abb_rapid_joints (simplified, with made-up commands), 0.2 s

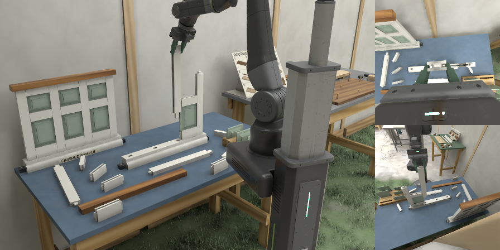R joints -28 22 78 -4 51 9, 600 202 509, 45 18 -88, 36 -93 0, 40. Torso joints 519. Base. Camera -1065 682 821, 89 -28 -37, -30 -95 0
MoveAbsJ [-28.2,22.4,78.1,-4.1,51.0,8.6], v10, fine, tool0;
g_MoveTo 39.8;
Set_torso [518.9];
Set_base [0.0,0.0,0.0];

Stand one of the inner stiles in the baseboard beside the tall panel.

MoveAbsJ [-28.1,24.5,82.6,-4.5,44.4,9.2], v300, fine, tool0;
g_MoveTo 29.9;
